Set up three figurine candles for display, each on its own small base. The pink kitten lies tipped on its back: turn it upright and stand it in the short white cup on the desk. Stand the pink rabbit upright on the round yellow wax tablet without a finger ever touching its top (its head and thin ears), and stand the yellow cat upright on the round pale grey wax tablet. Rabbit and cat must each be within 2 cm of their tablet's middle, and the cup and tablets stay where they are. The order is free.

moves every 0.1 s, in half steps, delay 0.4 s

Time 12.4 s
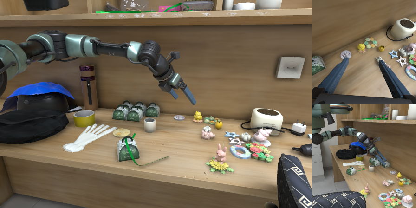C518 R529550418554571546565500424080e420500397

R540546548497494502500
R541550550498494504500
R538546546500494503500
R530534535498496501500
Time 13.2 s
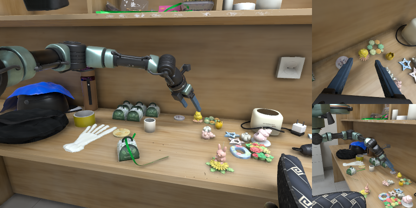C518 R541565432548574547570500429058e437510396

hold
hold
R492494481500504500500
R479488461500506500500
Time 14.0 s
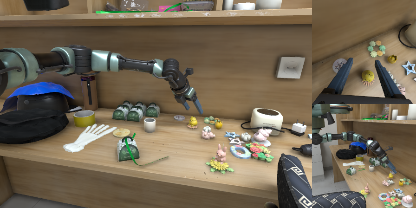C518 R541566430548574546569500428058e435510397

R495516489e491510501
hold
hold
hold
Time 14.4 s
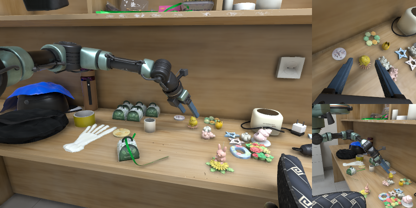C518 R535567421550574545566500425058e429508398

R510514507500500500497
R519528516
R519530516
R515526514500500500497
R514520512
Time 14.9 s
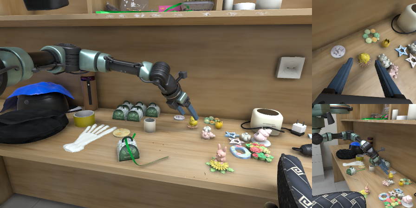C518 R535568421551574544566500425058e429510398

R511516512500500500497
R506510505
hold
hold
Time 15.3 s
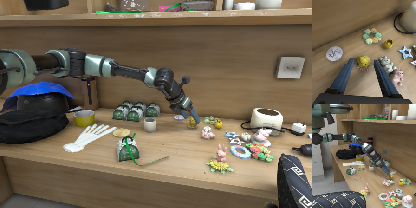C518 R539575424550574544566500425052e433514397

R500500500500500500497
hold
R500500500500500500497
hold
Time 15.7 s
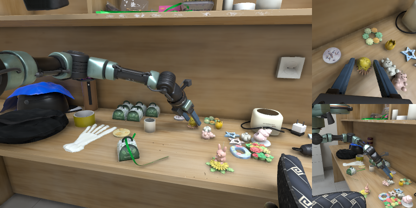C518 R540577425551574544566500425049e434515397

R500500500500500500497
hold
R500500500500500500497
hold
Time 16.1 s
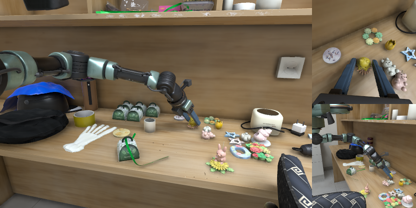C518 R540577425551574544566500424043e434515397

R500500500500500500497
hold
R500500500500500500497
hold
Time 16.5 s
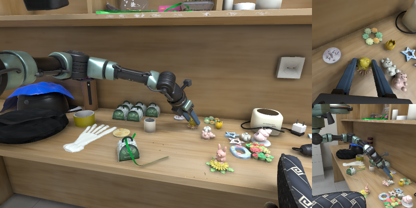C518 R540577425551574544566500424038e434515397

hold
R496478508
R489458523500498500500
R476466549500494500500
R464486573500492500500
R460492581500492500500
R462496574500492500500e482496503
R473506554500494500500e491500501
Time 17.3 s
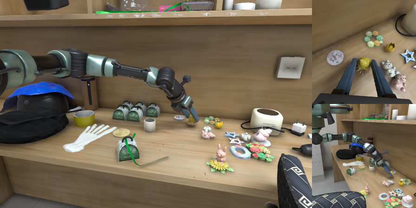C518 R539572427550574544566500425038e433512397

R483514534500496500500e496504501
R492512516e497508500
Re501500502
hold
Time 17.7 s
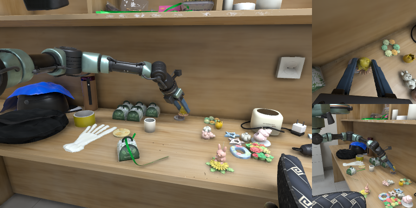C518 R531570445547575547571500430038e428512398

hold
hold
hold
R500506500
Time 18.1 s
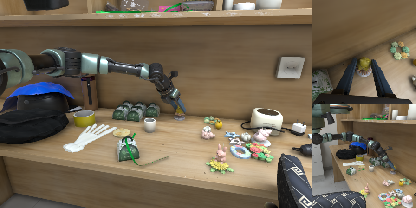C518 R529572448547575548572500430038e428512398

R500512500
R500514500
R500512500
hold
R500502500500500500512
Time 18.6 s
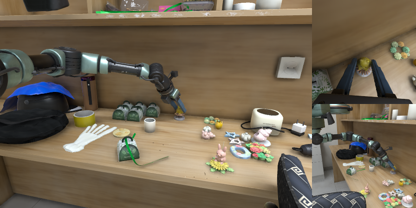C518 R529573448547575548572500430038e428513398

hold
hold
hold
hold
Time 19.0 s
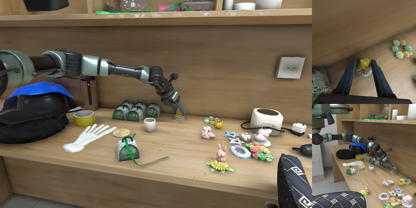C518 R529575448547574548572500430038e428514398

hold
R491478487
R483456470500502500500
R489452447498506501500
R501464423500512503500
R520486409498520504500
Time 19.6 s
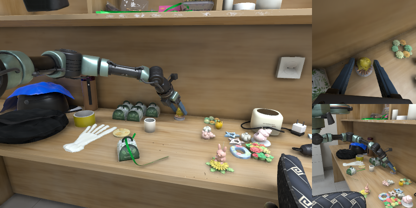C518 R529574448547575548572500430050e427513398

R534508404498524504500
R542518401498524504500
R541520399495524504500e530498498
R540518402495524504500e532498497
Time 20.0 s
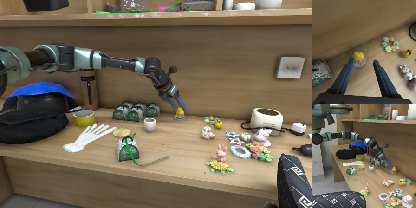C518 R528565434549575544567500426050e422508398

R536516410498522504500
R529512427500518503500
R521508450498512501500
R511506475498506501500
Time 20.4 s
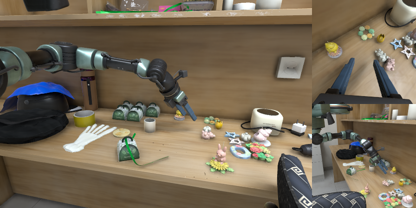C518 R535568415553577534554500416050e426508398

hold
hold
hold
R511512505499496498497
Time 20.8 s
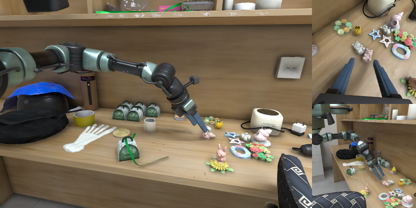C518 R541571399556579526542500409050e433509397

R520526508500492500500
R521528509500492500497
R519524509500496500497
R515520507500498500497
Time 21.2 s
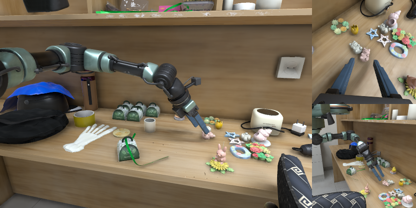C518 R542572398556579526542500409050e433509397

R511516505
R505510504
hold
hold
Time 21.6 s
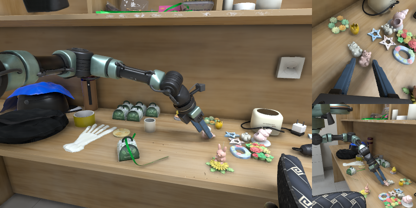C518 R547578400554579528546500411042e439514395

R500500500500500500497
hold
R500500500500500500497
hold
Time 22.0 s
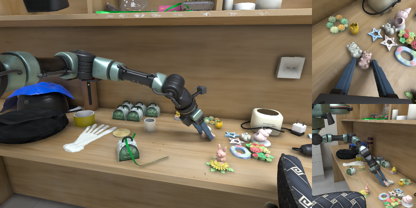C518 R548579400555579528546500411042e440514395

R500500500500500500497
hold
R500500500500500500497
hold
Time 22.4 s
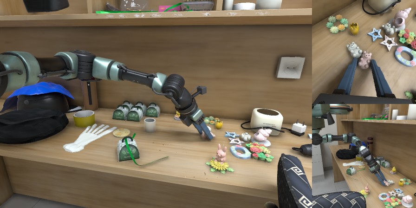C518 R548579400555579528546500411036e440515395

R500500500500500500497
hold
R500500500500500500497
hold
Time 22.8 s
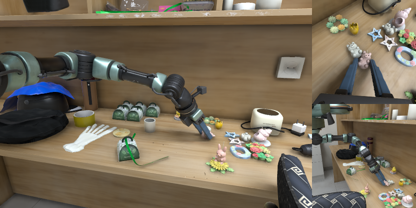C518 R548579400555579528546500411031e440515395

hold
R491474494500498500500
R478450486500496500500
R452460471500488500500
R428482455500480500500
R415498448500476500500
R411506446500474500500e474492504
R410510444500474500500
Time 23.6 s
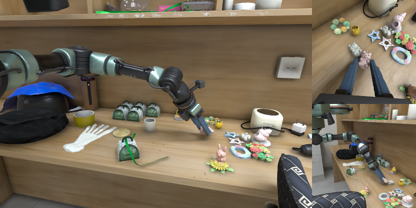C518 R542572397553579531550500413031e436510396

R414514446500474500500
R430518457498478501500
R452520471498486501500
R474526484500492503500
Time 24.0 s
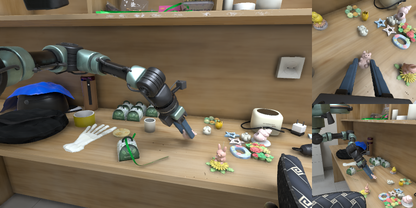C518 R523572385547578540565500424031e429509398

R490528493
R498518497
R500506500500500500514
hold
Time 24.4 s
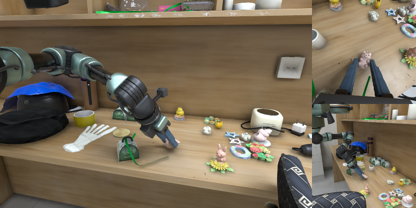C518 R511577378542579545573500432031e428512398

R500500500
hold
hold
hold
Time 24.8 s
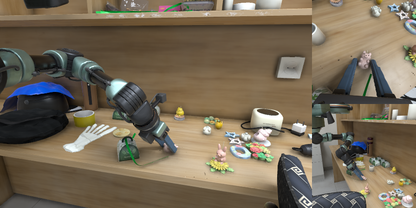C518 R511579378541579545574500432045e429514398

R503500500495502506500
R504502502488504514500
R506502505482506520500
R506500505480506524500
R507500503479508525500
R507500503478508524500
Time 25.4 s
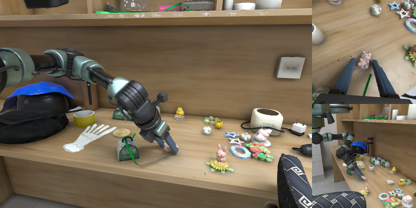C518 R511579378538583541573501431045e429513398

R508498504478508524500
R506498505479508525500
R505498504477508526500
R507498503477508526500
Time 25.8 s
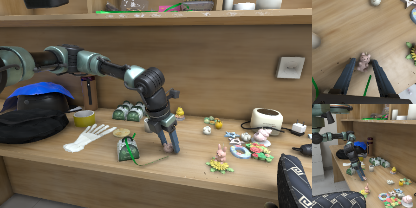C518 R513579379523594526568503427045e432510397

R507498503479506525500
R505498504479506525500
R505496504479508525500
R505496504479508525500
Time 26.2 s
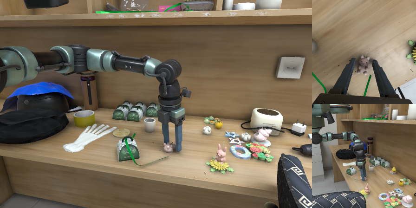C518 R514579380504600508563503423045e439510396

R506496505480508524500
R506496505481506521500
R505496504485504516500
R502496503489504513500
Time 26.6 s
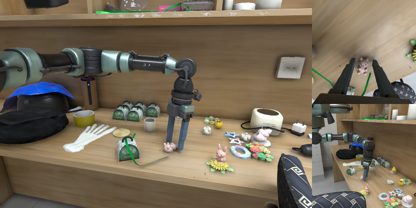C518 R516578380487599494559503419045e447511393

hold
hold
hold
R501506502500500500497
